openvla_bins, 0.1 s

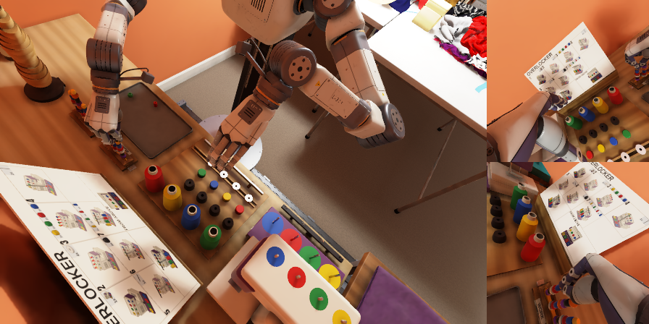R -367 -72 720, -21 49 85, -4 86 -50, 0, tips 15 44 124, 24 48 125, 6 52 125, -10 41 61, -22 40 55. L -31 -39 578, -22 48 85, 65 -57 50, 96, tips 15 12 123, 21 -106 124, 4 -106 125, -13 -107 122, -28 -104 102. Base. Camera 1550, 22 -48 -85

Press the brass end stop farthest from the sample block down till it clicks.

128 128 127 128 128 128 1 128 128 128 128 128 128 128 128 128 128 128 127 128 128 128 128 128 128 128 128 128 255 128 128 128 128 128 128 128 128 128 128 128 128 128 128 128 128 128 128
